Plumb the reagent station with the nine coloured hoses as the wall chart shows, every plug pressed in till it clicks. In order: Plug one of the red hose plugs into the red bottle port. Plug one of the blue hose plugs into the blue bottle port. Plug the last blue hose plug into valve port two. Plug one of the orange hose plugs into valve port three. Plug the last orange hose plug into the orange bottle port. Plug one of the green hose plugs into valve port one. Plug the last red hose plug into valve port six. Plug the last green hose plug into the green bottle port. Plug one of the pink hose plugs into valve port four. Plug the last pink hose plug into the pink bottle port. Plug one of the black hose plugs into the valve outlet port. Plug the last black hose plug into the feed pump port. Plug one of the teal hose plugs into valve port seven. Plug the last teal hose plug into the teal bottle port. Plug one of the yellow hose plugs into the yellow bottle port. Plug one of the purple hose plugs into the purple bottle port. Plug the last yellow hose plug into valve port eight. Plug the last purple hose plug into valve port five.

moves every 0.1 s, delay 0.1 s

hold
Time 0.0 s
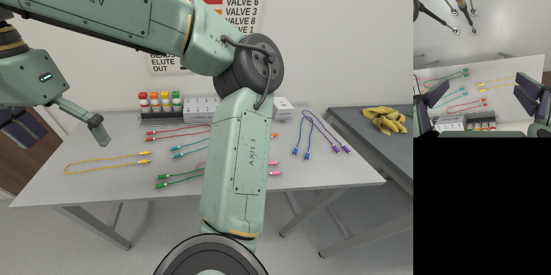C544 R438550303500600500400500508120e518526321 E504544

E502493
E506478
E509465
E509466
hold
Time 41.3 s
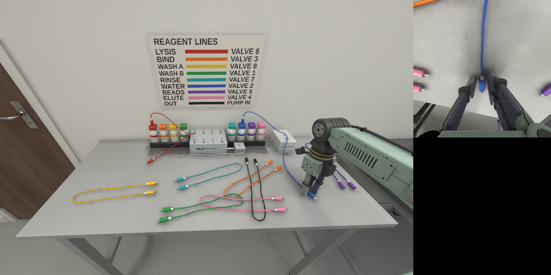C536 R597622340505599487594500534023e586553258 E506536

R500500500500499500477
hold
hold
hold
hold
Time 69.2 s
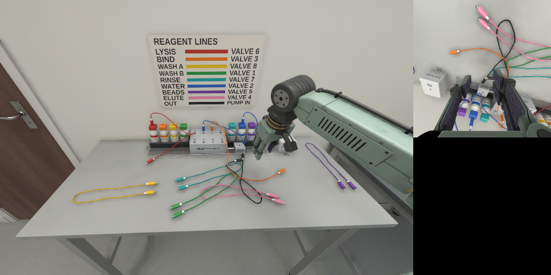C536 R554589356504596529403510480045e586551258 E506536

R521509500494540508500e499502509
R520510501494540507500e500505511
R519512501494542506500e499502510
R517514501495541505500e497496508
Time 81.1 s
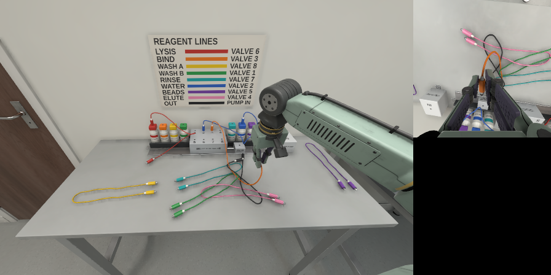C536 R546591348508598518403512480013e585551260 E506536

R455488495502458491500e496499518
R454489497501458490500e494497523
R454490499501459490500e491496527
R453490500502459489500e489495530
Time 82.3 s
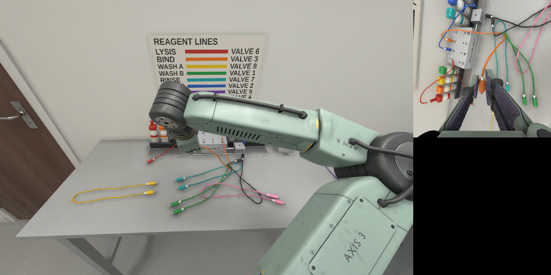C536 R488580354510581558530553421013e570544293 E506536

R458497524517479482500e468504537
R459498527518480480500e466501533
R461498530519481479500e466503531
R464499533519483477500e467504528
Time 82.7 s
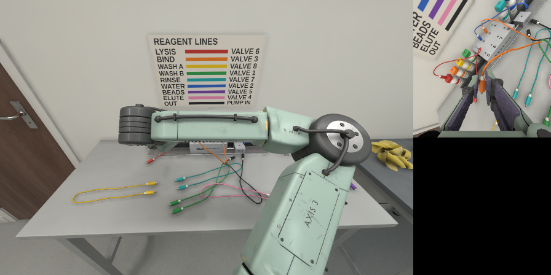C536 R471579364509563577565555448013e557545309 E506536

R467500536518484476500e468511527
R470502539518486476500e471507521
R473503541518488475500e474508519
R477503542518490475500e476513518
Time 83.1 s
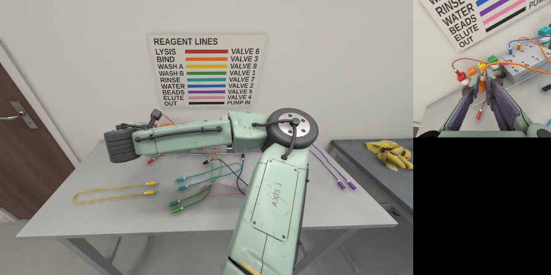C536 R458579380509538592590536476013e543547320 E506536

R480504544517491475500e478515516
R484504544515493478500e482512512
R488505542512495482500e486517511
R494505536508497489500e492516508
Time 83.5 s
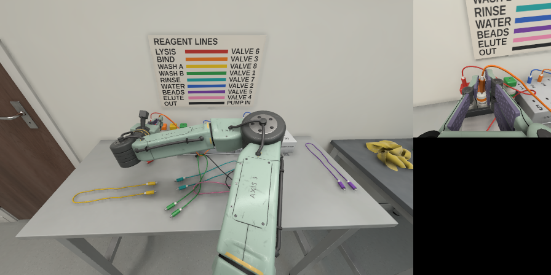C536 R449580398507515599599507492013e534552327 E506536

R499506531504499495500
R502504526
R503503519
R503502512
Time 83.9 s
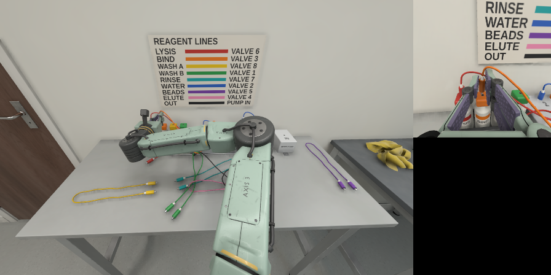C536 R448582409506509599600500494013e530557330 E506536

R502502506500500500500
hold
hold
hold
R500503500500500499500
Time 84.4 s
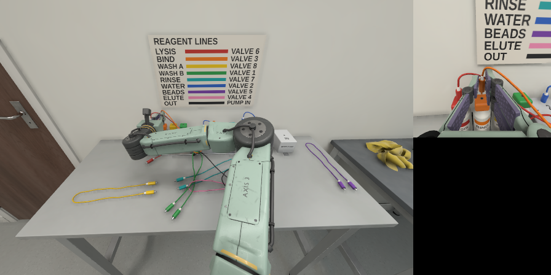C536 R449583412506509599600500494013e531558330 E506536

R500506500500500498500
R500508500
R500507500
R500507500
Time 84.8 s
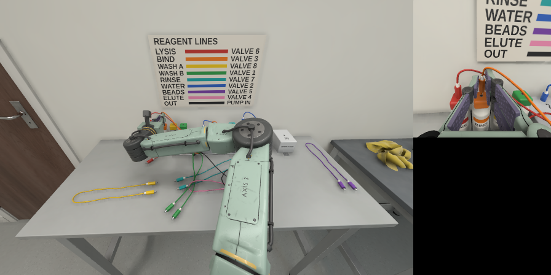C536 R449585412506509599600498494013e530558330 E506536

R500508500
R500509500
R500510500
R500510500
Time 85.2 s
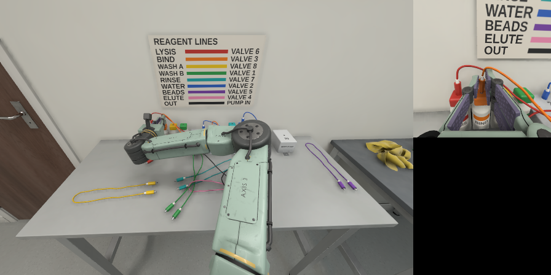C536 R449587412506508600600498494013e530560331 E506536

R500511500
hold
hold
R500502501
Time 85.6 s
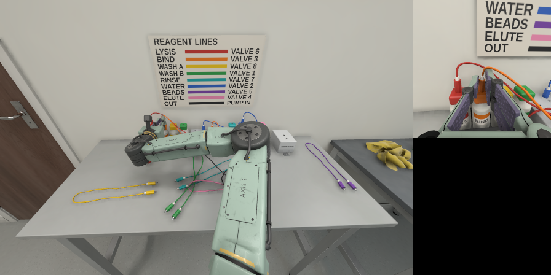C535 R449589412506507600600498494013e530561331 E506536

R500499501
R500498500
hold
hold
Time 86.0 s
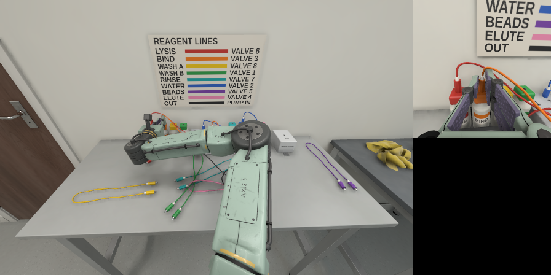C536 R449588411506509599600498494013e530560331 E506536

R500499500500500500514
R500499500500500500512
R500500499
R500501497
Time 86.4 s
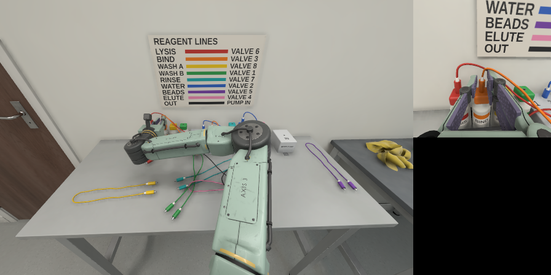C536 R449588412506509599600498494023e530560331 E506536

R500500491
R500498484
R499498477
R499498472
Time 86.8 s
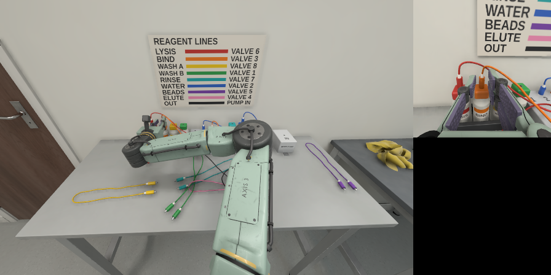C536 R448588407506509599600498494025e531560330 E506536

R499496467496500500500e501491497
R499494464492500500500e504486495
R499491459486500501500
R500490454480501501500
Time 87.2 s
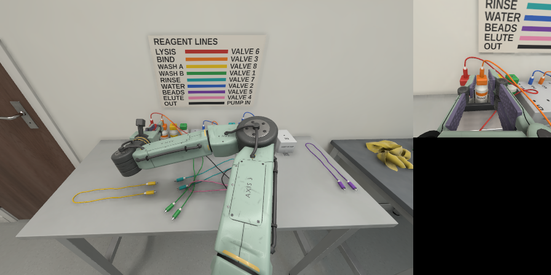C536 R448586393506517598600498495025e532557329 E506536

R500488452477501501500
R500487450476501502520
R504488454477503505500
R510488457479506510500e507491494
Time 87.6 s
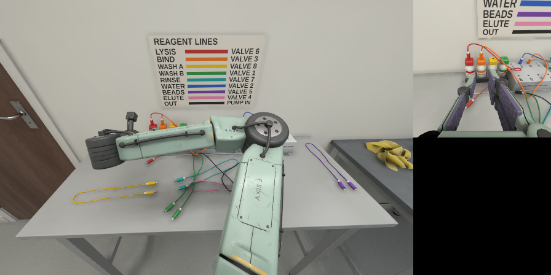C536 R448581373505546589600500494026e534553327 E506536

R521489466482512518500e518489488
R531491476486519524500e530488481
R540496486488524527500e537500480
R545499493490527529500e544503474
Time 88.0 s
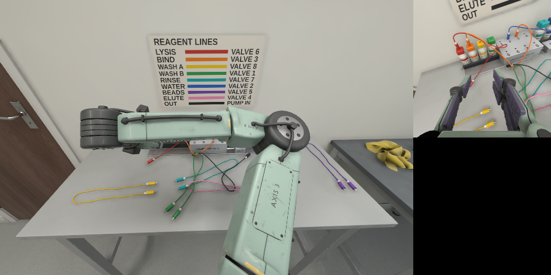C536 R457578360505566575593523473045e541550323 E506536

R548501497490529529500e543510474
R547502500490530527500e542504469
R547503502490531526500e538508470
R548504503491532525500e535513471
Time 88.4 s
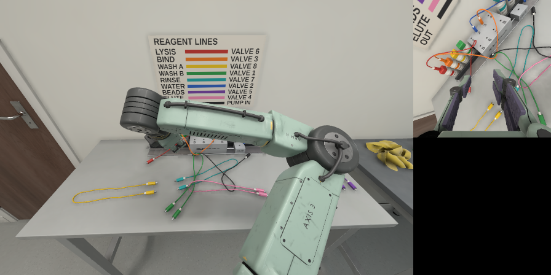C536 R476578358504577563559549436045e559552311 E506536

R546506504491531523500e531507468
R547507506490533522500e528505468
R546507506490533520500e521509475
R545508507490534519500
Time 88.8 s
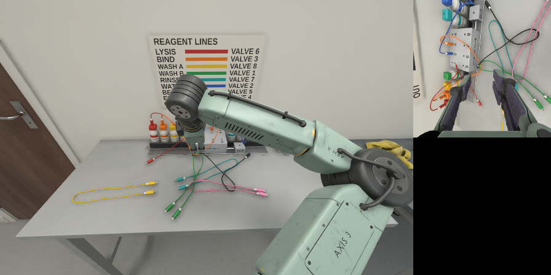C536 R496581360503586551506551414045e572556298 E506536

R545510509490535518500
R545511510491536516500e512509484
R544512511490537515500e510493479
R544513512490537514500e508491481
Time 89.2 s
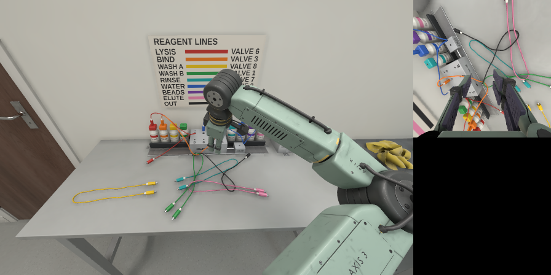C536 R514585363503593538451534420045e578562290 E506536

R543514514491537512500e504497490
R540517516491537511500e502504498
R537519519490538509500
R533521520490537508500
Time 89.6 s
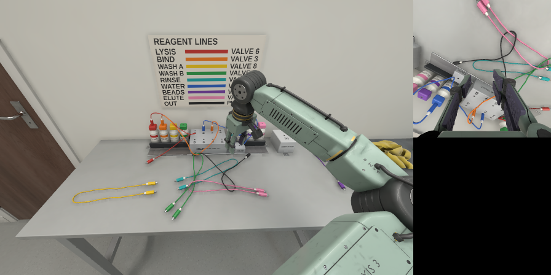C536 R532591369501597523412512455045e581561285 E506536

R527522521491535506500
R521523522492532504500e491503517
R514519520494525502500
R508515516497517501500
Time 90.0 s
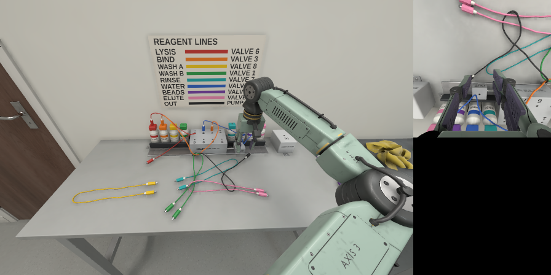C536 R543600377500600509400500501045e578563291 E506536

R503509510499510500500
R501504505500504500500
R500501501
hold
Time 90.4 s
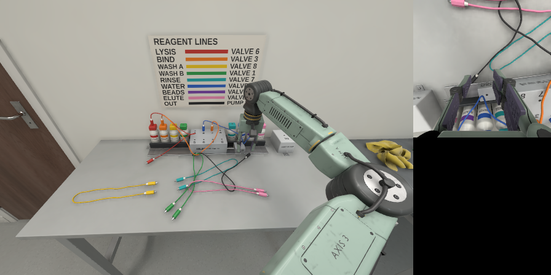C536 R544604381501600507401500514045e576564295 E506536

hold
hold
R498499499500499500487
R495499497500496500500
R487497492499490500500
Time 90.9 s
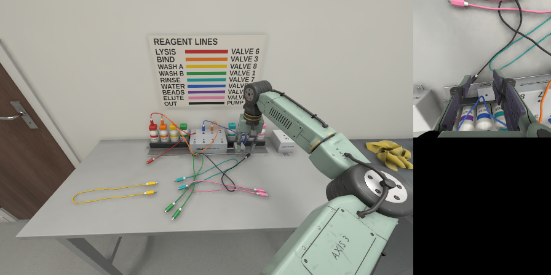C536 R544604381501600507401500513043e576564295 E506536

R477496487499483499500
R464495484499474499500e497496503
R455495482499468499500e494494507
R450496485499465500500e490486509
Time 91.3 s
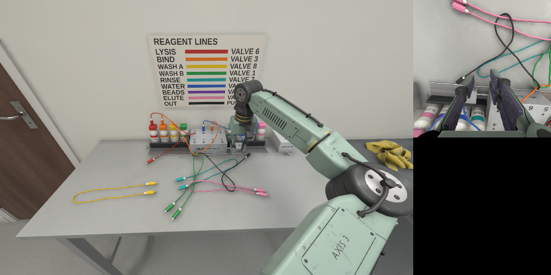C536 R532602375500600506401501484032e576564295 E506536

R449498491498466500500e486486514
R452501497498468500500
R457503503499472500500
R469504506500480501500
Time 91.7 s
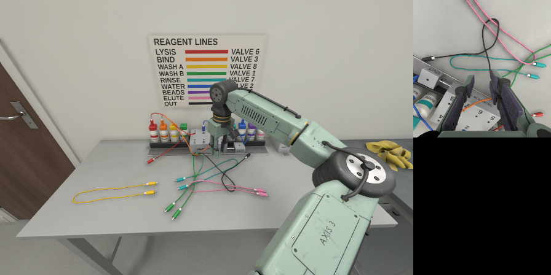C536 R512602373498600503420501440032e570559302 E506536

R480503506500488501500
R490502504500494501500
R495502502
hold
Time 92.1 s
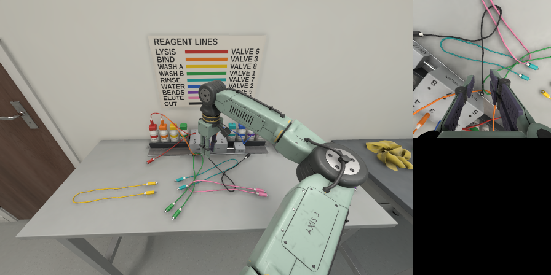C536 R505603375497600503431500428032e566562308 E506536

R500500500500500500500
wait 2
R500501500500500500485
R500503500
R499509500e501501499
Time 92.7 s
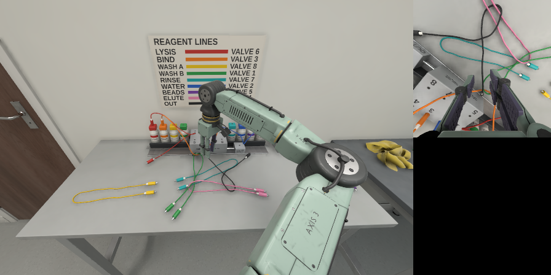C536 R504603375497600503431500428031e565562308 E506536

R499514500500501500500
R500516500
R501516500
R501514500
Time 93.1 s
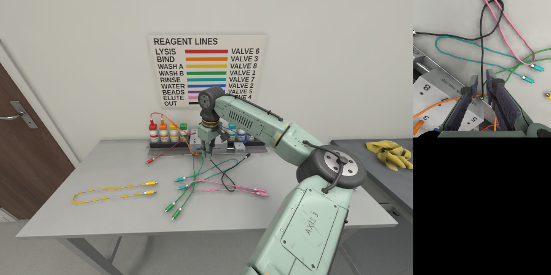C536 R504608375497600503430500428017e566563308 E506536

R500511500
R500507500
R500504500
hold
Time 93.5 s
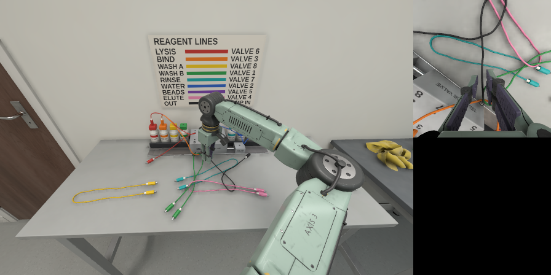C536 R504613375497600503430500428017e567566308 E506536

hold
R500500500500500500483
hold
hold
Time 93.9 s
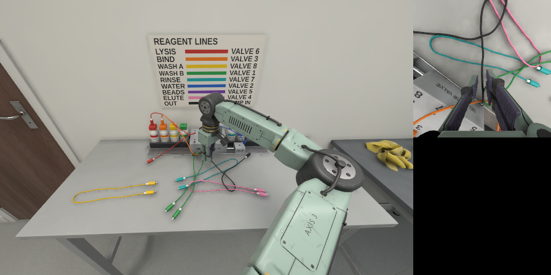C536 R504613375497600503430500428014e567566308 E506536

hold
hold
hold
hold
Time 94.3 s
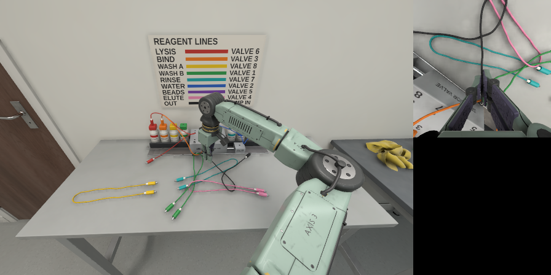C536 R504613375497600503430500428003e567566308 E506536

R500499500
R501497500
R501494499
R502491498
R502487497
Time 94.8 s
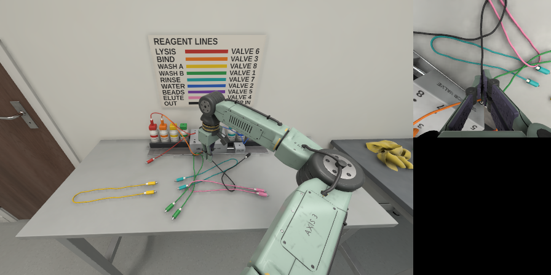C536 R504612375497600503430500428003e567566308 E506536

R503483497e501489496
R504482497
R506482495
R506484493
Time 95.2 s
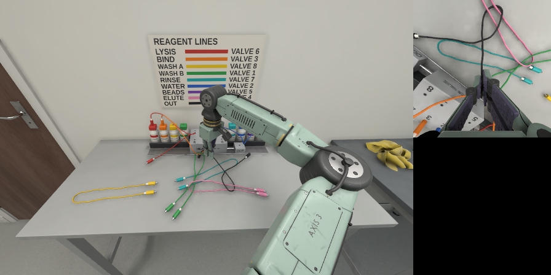C536 R506605374497600503430500429003e567562307 E506536

R508486492
R509487491
R509487490
R509488489
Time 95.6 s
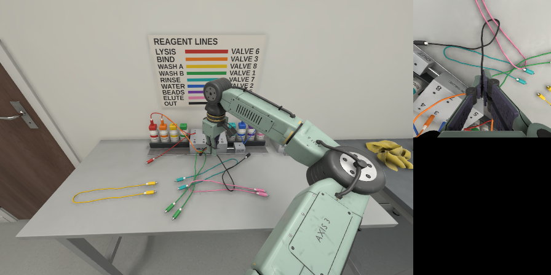C536 R509599370497600503430500428003e569560303 E506536

R509490491
R506493493e504493492
R504495496e502494495
R502497498
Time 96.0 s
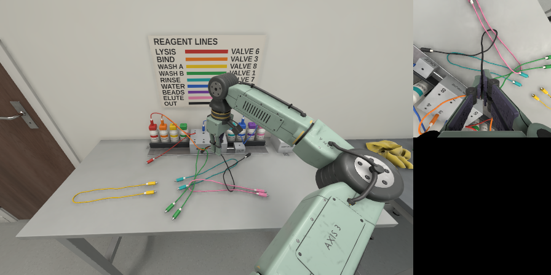C536 R512595366497600503430500428003e572558300 E506536

hold
hold
hold
hold
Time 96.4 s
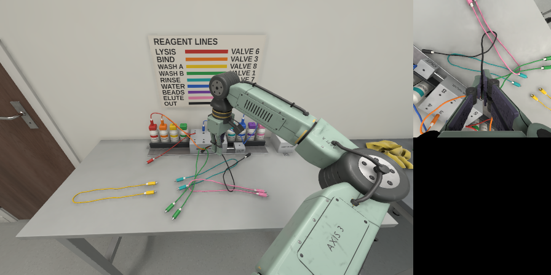C536 R513594366497600503430500428003e572558299 E506536

hold
R499501501
R498502502
R495505505
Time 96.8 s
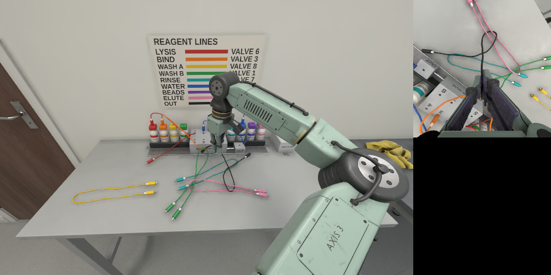C536 R512595366497600503430500428003e572558299 E506536

R492508509
R489510512
R488510513501500500500
R488509513503500501500
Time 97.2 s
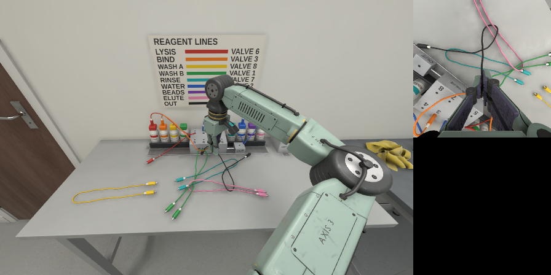C536 R509598370497600502430500428003e569559303 E506536

R489508513504500503500
R488507512504500505500
R489505512505500506500
R490500510508500508500
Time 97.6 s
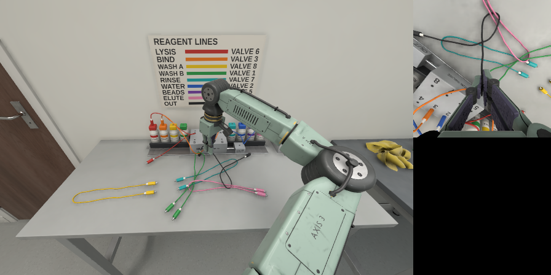C536 R504601375493599507430500429003e567562306 E506536

R493495507511500511500e514512487
R497491503514500514500e522516477
R500487500515499516500
R501485499515499517500
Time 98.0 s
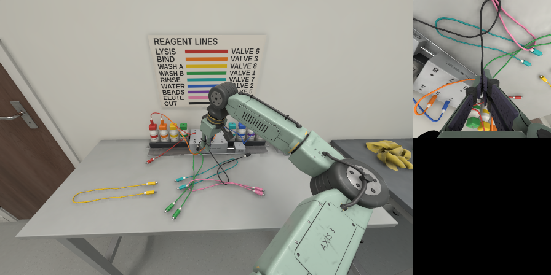C536 R502599378477594524430501429003e572567301 E506536

R501486500514500515500
R501491500509500511500
R500496500505500506500
hold
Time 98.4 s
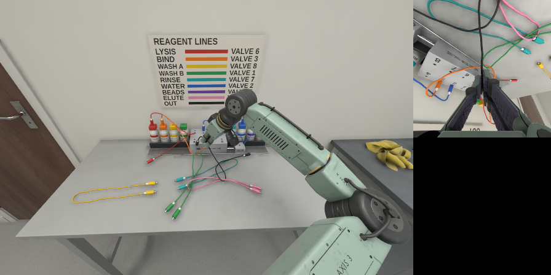C536 R502594378461583538430500428003e580578292 E506536

hold
R500500500500500500500
hold
hold
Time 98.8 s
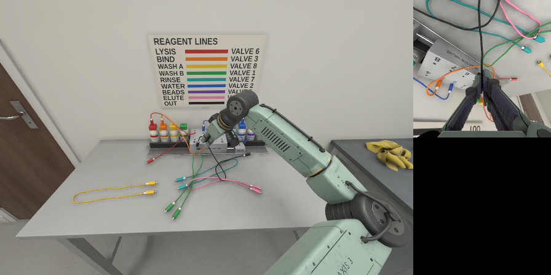C536 R502594378460583539430500428003e581579291 E506536

hold
hold
hold
hold
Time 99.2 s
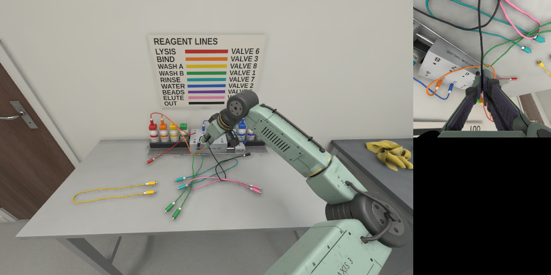C536 R502594378460583539430500428003e581579291 E506536

hold
hold
hold
hold
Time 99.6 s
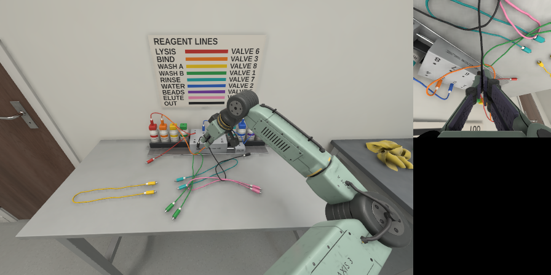C536 R502594378460583539430500428003e581579291 E506536

hold
hold
hold
hold
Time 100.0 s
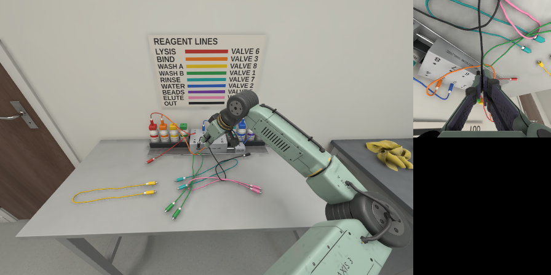C536 R502594378460583539430500428003e581579291 E506536

hold
hold
R501499499500501500500
R502499497500503500500
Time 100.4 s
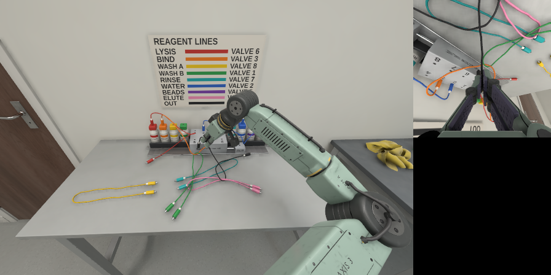C536 R502594378460583539430500428003e581579291 E506536

R507499491499507500500
R513498485498513499500
R519497479498518499500e511484475
R522497477497522498500e512481472
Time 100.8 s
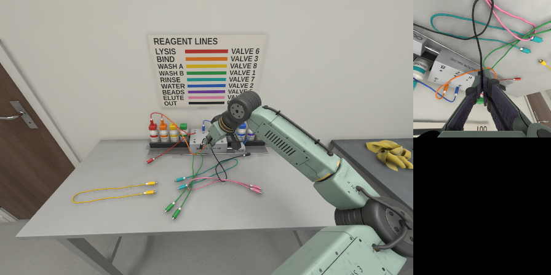C536 R506593373466584543421500439003e582578287 E506536

R525498479496526499500
R526499484495528499500
R527501489495531499500
R528502492495533500500e499475490
